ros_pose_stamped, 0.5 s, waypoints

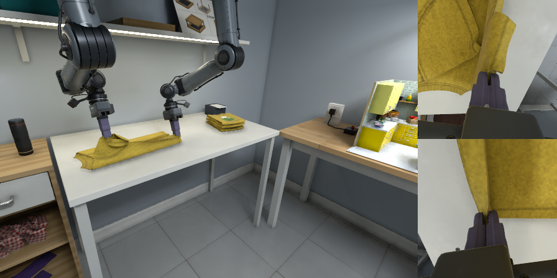R 182 -165 52, -30 -3 -95, 95 9 -30, 5. L 172 156 116, -30 -3 -95, -95 -10 30, 3. Base. Camera -649 332 417, 70 -60 -38, -64 -77 5
right_pose: {position: {x: 0.1822, y: -0.1650, z: 0.0523}, orientation: {x: -0.665, y: -0.731, z: 0.113, w: 0.102}}
right_gripper: {position: 0.0052}
left_pose: {position: {x: 0.1719, y: 0.1560, z: 0.1160}, orientation: {x: 0.733, y: -0.663, z: -0.101, w: 0.112}}
left_gripper: {position: 0.0026}
base: {forward: 0.0000, left: 0.0000, turn_left: 0.000}

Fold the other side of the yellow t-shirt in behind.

right_pose: {position: {x: 0.2020, y: -0.1625, z: 0.0457}, orientation: {x: -0.656, y: -0.721, z: 0.166, w: 0.146}}
right_gripper: {position: 0.0067}
left_pose: {position: {x: 0.2322, y: 0.1618, z: 0.0898}, orientation: {x: 0.724, y: -0.656, z: -0.145, w: 0.156}}
left_gripper: {position: 0.0000}
base: {forward: -0.0001, left: 0.0001, turn_left: 0.000}
